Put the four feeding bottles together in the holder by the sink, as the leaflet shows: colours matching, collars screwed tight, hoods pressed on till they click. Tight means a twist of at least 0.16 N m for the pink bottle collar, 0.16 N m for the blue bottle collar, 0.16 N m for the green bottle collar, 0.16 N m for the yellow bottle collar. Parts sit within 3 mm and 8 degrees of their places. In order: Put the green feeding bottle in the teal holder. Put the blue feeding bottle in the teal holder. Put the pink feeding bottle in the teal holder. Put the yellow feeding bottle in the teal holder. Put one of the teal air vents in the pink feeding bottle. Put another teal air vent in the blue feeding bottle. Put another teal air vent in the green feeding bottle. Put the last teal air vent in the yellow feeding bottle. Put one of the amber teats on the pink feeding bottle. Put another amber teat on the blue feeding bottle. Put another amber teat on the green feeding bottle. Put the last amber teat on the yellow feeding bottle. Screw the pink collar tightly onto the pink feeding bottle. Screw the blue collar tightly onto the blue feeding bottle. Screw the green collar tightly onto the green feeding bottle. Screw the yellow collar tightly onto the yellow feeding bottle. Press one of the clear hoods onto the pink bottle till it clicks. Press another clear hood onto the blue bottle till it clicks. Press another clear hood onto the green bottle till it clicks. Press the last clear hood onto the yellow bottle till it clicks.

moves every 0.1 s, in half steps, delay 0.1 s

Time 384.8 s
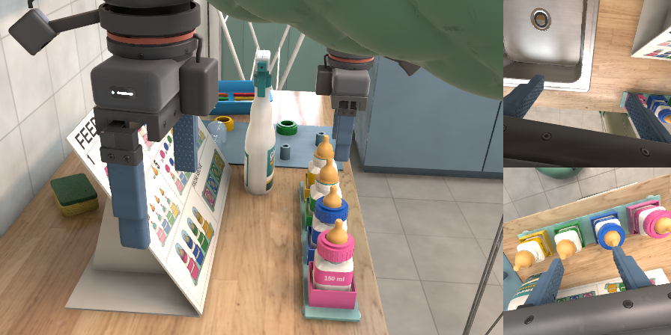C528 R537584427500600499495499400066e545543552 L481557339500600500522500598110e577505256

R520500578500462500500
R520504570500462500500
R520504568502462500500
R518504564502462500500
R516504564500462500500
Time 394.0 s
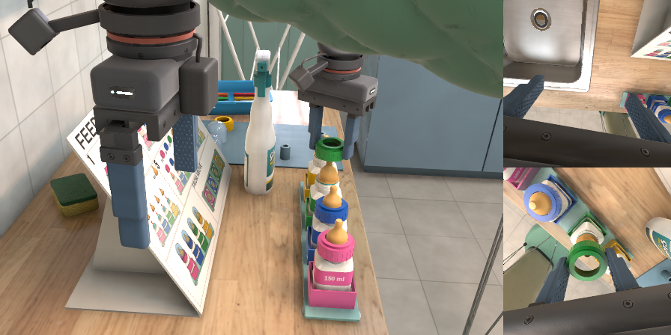C528 R534592433500600500419500559049e541516557 L481557339500600500522500598110e577505256

R502500500
R500512498500498500500
R502526498
R502538500
R502542502498500502500
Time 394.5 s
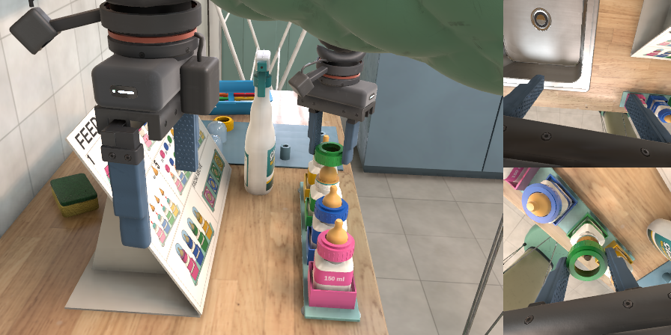C528 R534596433500600500419500558049e541519556 L481557339500600500522500598110e577505256

R504536504
R504526504
R502516502
R502512500
R504506500
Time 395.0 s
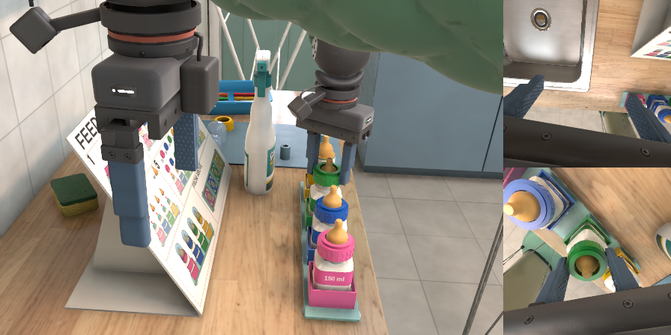C528 R534604433500600500419500559049e541523556 L481557339500600500522500598110e577505256

hold
hold
hold
R502500502500544500500
R502500502500590498500
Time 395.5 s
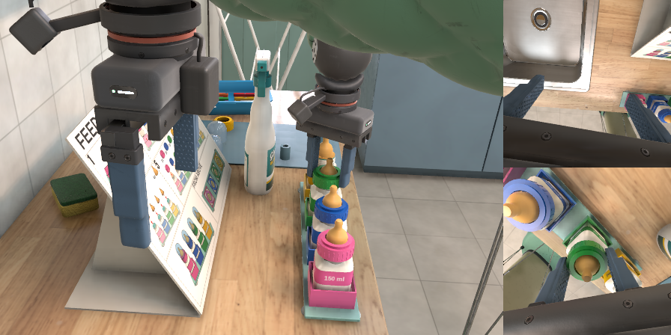C528 R534605433500600500426500567049e542524556 L481557339500600500522500598110e577505256

R504500502500608500500
R504500502500606500500
R504500502500608500500
R504498502500610500500
R504498502500608500500
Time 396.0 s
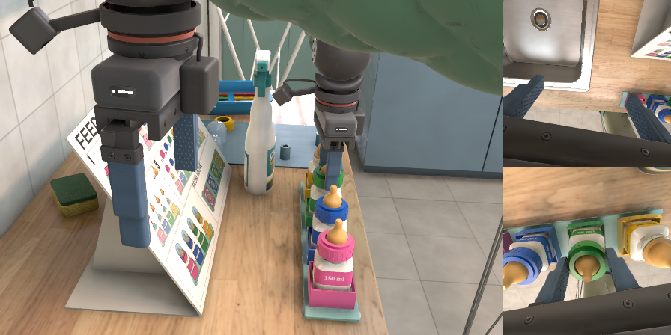C528 R534605433500600500518500598049e546537558 L481557339500600500522500598110e577505256

R504498502500608498500
R504498502498606498500
R504498502500606500500
R504498500500606500500
R504498500500606500500
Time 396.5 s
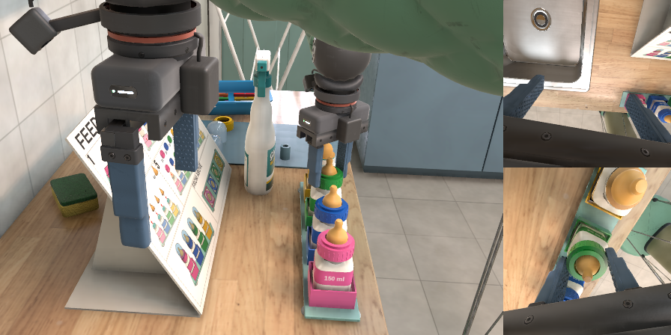C528 R534605433500600500596500529049e552550558 L481557339500600500522500598110e577505256

R504498500500608500500
R504498500500608498500
R502498500498610498500
R504498500498608500500
R504496500498608500500
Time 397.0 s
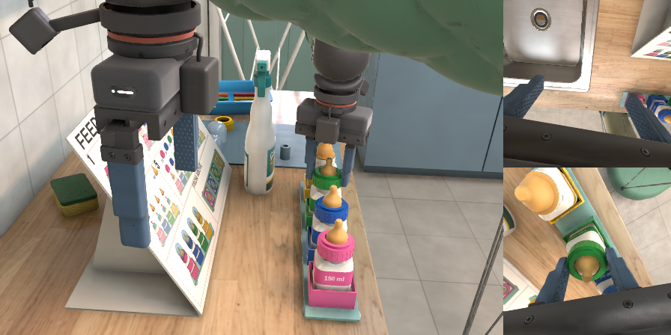C528 R534605433500600500581500442049e559565556 L481557339500600500522500598110e577505256

R504496500500606500500
R504498500498606498500
R504498500498608500500
R504498500498608500500
R502498500498608500500
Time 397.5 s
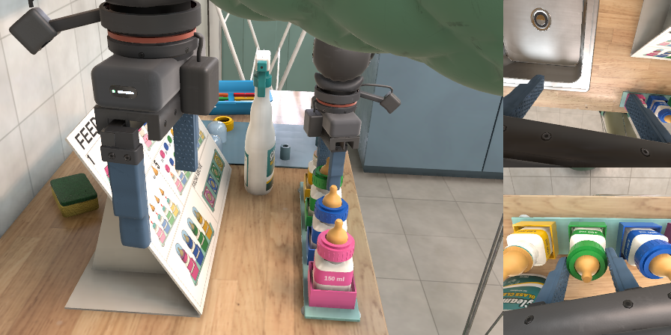C528 R534605433500600500494500400049e568581550 L481557339500600500522500598110e577505256

R502498500498604500500
R502496500500600500515
R502496500500564500500
Re498502494
Re482478508
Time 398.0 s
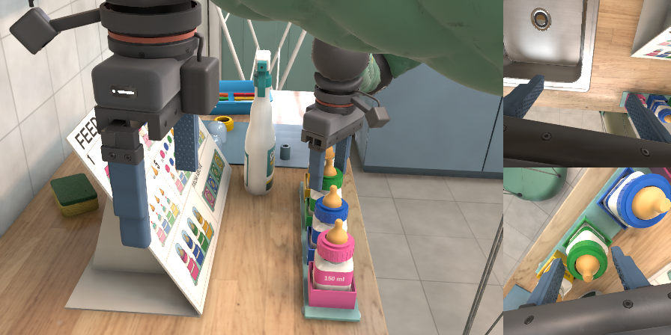C528 R534605433500600500433500425064e575591545 L481557339500600500522500598110e577505256

R502498502500488500500e474470514
R504498502500450500500
R502496500498412500500
R502496500498394500500
R502496502500390500500
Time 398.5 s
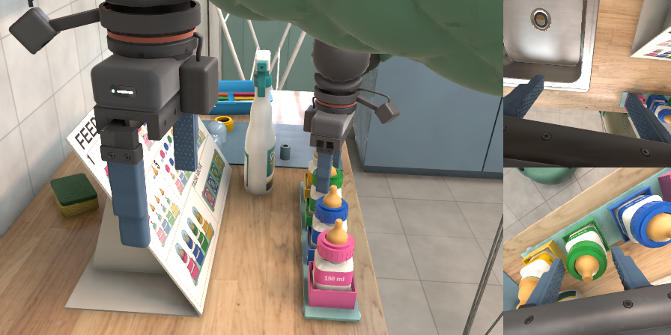C528 R534605433500600500483500401064e567578551 L481557339500600500522500598110e577505256

R504496502500390500500
R502496502498390500500
R502496502498390500500
R502496502500392500500
R504496502500390500500
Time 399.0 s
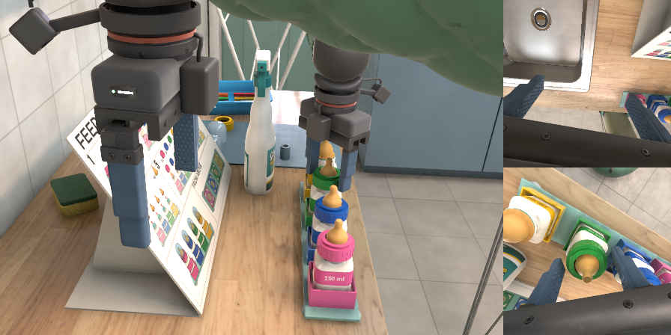C528 R534605433500600500576500435064e557561556 L481557339500600500522500598110e577505256

R504498502500388500500
R502498500498390500500
R502496500498392500500
R502496502500390500500
R504496502500390500500
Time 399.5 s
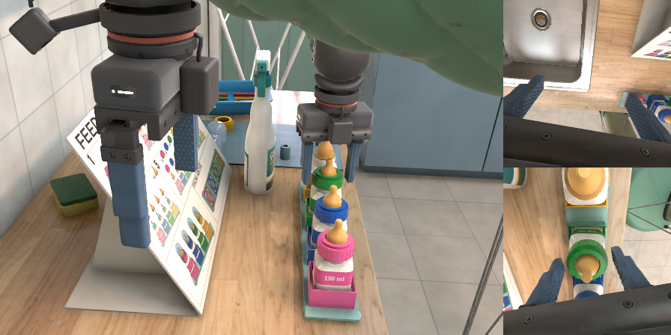C528 R534605433500600500595500532064e550546558 L481557339500600500522500598110e577505256

R502496502500388500500
R502496502500388500500
R502498502500390500500
R504498502500390500500
R504496502500390500500
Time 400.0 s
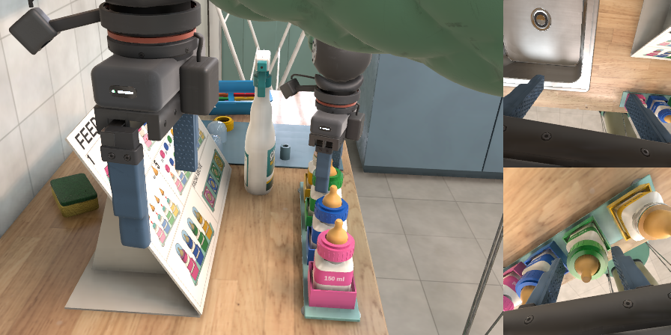C528 R534605433500600500511500599064e544532557 L481557339500600500522500598110e577505256

R502496500500392500500
R502498500500420500500
R504498502500452500476
R504496502500478500500
R502496502500492500500
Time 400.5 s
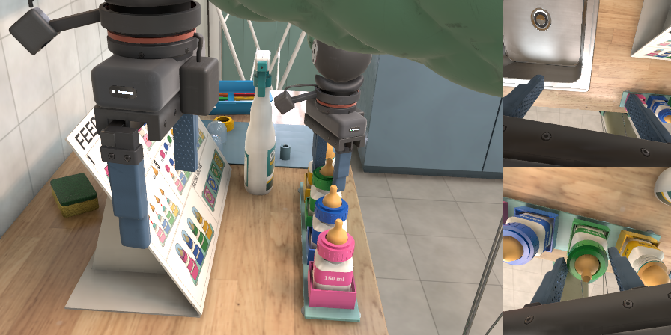C528 R534605433500600500460500592049e542524556 L481557339500600500522500598110e577505256

hold
R502498502500504500500
R504500502500512500500
R504500500500518500500
R502500500500514500500
